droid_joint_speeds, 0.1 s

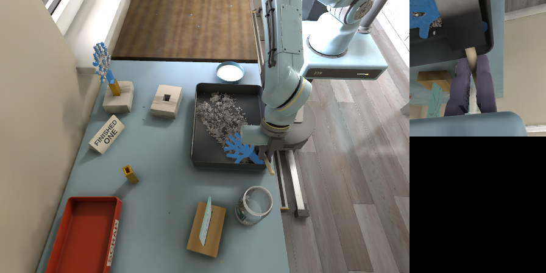R joints 65 59 56 87 -68 53 -10, 601 -329 77, 31 0 -95, 1 100 0, 9. Torso joints 485. Base. Camera 865 -498 614, -51 0 -86, -2 100 1

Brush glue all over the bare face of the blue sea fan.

[0.15, 0.29, 0.38, -0.24, -0.16, 0.48, -1.26, 1.00, 0.004, 0.000, 0.000, 0.00]
